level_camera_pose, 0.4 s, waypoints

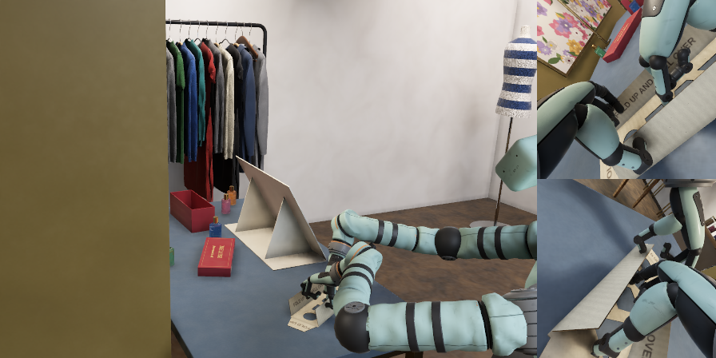R 202 698 1330, 0 100 1, -50 1 -86, 61, tips 13 -11 102, 13 88 104, 5 37 63. L 147 679 1250, -13 99 8, 83 15 -53, 28, tips 17 -11 91, 13 -66 91, 5 -37 63. Base. Camera 707, 1 27 96, 100 -3 0
R551675583500600501450501414061t500500500i500500500m500500500 L537670563487599508583515447028t500500500i500500500m500500500 B500500500

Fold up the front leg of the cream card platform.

R551679583502600503451504413046t498505501i506486504 L537668562487599508583515446025t497497500i500503500m500500499
